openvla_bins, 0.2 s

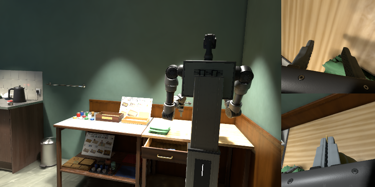R 716 -21 1970, -3 48 88, 96 25 -10, 2. L 425 207 2031, 13 78 62, -22 63 -75, 56. Base. Camera 1423, 3 -99 -12

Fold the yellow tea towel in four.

128 128 128 128 128 128 7 128 128 128 128 128 128 129 128 128 128
